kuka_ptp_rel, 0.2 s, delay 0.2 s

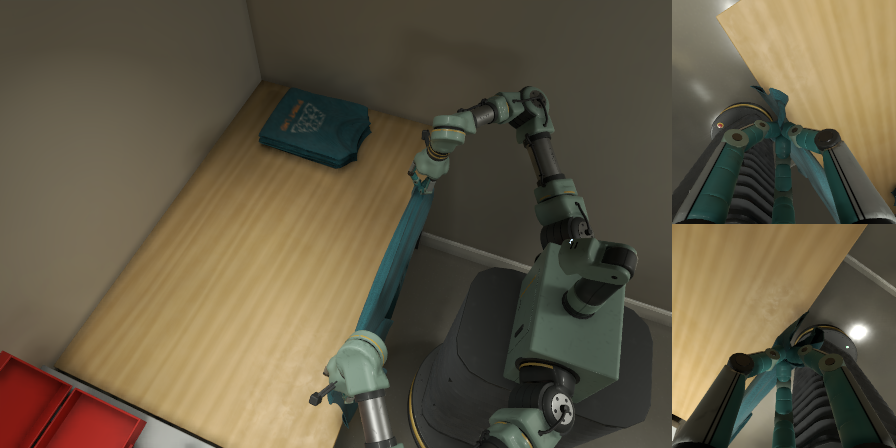R joints 123 58 -98 115 -113 116 18, 439 -297 212, 17 1 -98, -98 0 -17, 2, tips 0 -5 147, 5 8 145, -11 6 144. L joints 120 58 -95 113 -117 119 15, 449 301 213, 18 0 -98, 98 0 18, 1, tips 0 4 146, 7 -8 146, -8 -6 141. Torso joints 265. Base. Camera 334 553 1297, 22 -50 -84, -93 -37 -3

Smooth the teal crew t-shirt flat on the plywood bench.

R: PTP_REL {A1 -2.74, A2 -1.50, A3 -0.71, A4 -3.19, A5 -0.40, A6 -1.95, A7 -0.89}
R: GRIP(32.7)
L: PTP_REL {A1 -2.67, A2 -1.53, A3 -0.67, A4 -3.40, A5 -0.24, A6 -2.00, A7 -1.01}
L: GRIP(27.3)
